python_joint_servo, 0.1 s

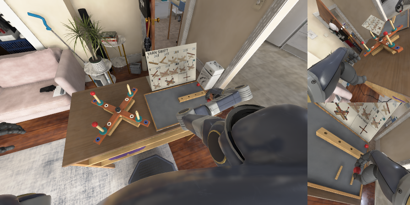R joints 20 38 64 85 2 -93 -75, 378 -542 66, -1 0 -100, 99 -11 -1, 18, tips 15 29 124, 24 62 125, 7 62 126, -9 40 60, -21 39 54. L joints 97 64 -63 73 117 -94 -75, 382 471 245, 26 -31 -91, -58 70 -41, 56, tips 15 -11 125, 21 -82 126, 4 -82 125, -13 -83 122, -27 -84 109. Torso joints 673. Base. Head -19 56. Camera 100 -23 670, 53 -18 -83, -32 -95 0
right.servo_j([0.350, 0.660, 1.112, 1.477, 0.033, -1.620, -1.309])
right.gripper.move(0.018)
right.move_thumb(0.015, 0.029, 0.124)
right.move_index(0.024, 0.062, 0.125)
right.move_middle(0.007, 0.062, 0.126)
right.move_ring(-0.009, 0.040, 0.060)
right.move_little(-0.021, 0.039, 0.054)
left.servo_j([1.698, 1.110, -1.096, 1.266, 2.037, -1.637, -1.316])
left.gripper.move(0.056)
left.move_thumb(0.015, -0.011, 0.125)
left.move_index(0.021, -0.082, 0.126)
left.move_middle(0.004, -0.082, 0.125)
left.move_ring(-0.013, -0.083, 0.122)
left.move_little(-0.027, -0.084, 0.109)
torso.move(0.673)
base.move(0.000, 0.000, 0.000)
head.move(-0.329, 0.976)

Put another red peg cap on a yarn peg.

right.servo_j([0.150, 0.608, 1.133, 1.636, 0.042, -1.654, -1.172])
right.gripper.move(0.003)
right.move_thumb(0.017, 0.043, 0.120)
right.move_index(0.022, 0.054, 0.123)
right.move_middle(0.006, 0.055, 0.123)
right.move_ring(-0.010, 0.040, 0.058)
right.move_little(-0.021, 0.040, 0.052)
left.move_index(0.021, -0.083, 0.126)
head.move(-0.327, 0.975)
